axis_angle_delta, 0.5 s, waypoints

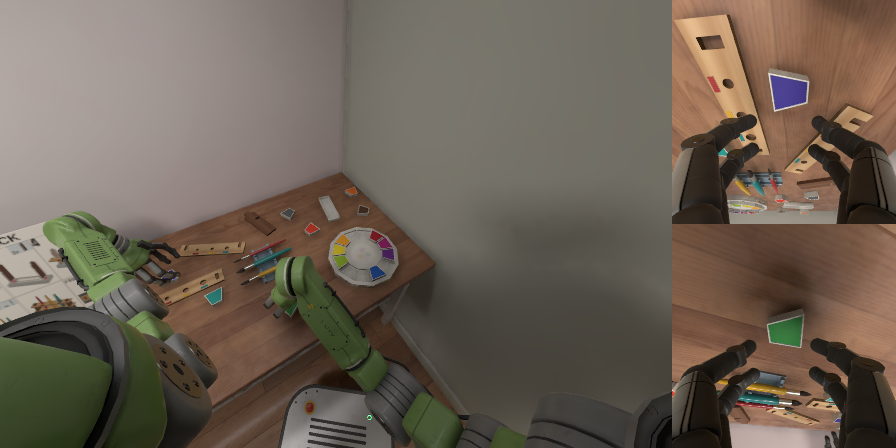R 372 197 57, 19 30 -93, -85 52 0, 60, tips 18 -38 147, 18 38 147, -18 38 147, -18 -38 147. L 422 597 63, 19 -31 -93, 84 54 -1, 61, tips 18 38 147, 18 -38 146, -18 -38 146, -18 38 146. Base. Camera 110 14 710, 66 8 -75, 12 -99 0

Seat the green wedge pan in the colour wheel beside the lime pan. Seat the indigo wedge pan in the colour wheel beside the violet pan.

right position: 0.0 0.0 0.0; gripper: 6.0; thumb: 0.0 -0.1 0.0; index: 0.0 0.0 0.0; middle: 0.0 0.0 0.0; ring: 0.0 0.0 0.0
left position: -0.2 1.7 -0.8; rotation: 0.13 -0.07 0.99 4.9; gripper: 6.1; thumb: 0.0 0.0 0.0; index: 0.0 0.0 0.0; middle: 0.0 0.0 0.0; ring: 0.0 0.0 0.0
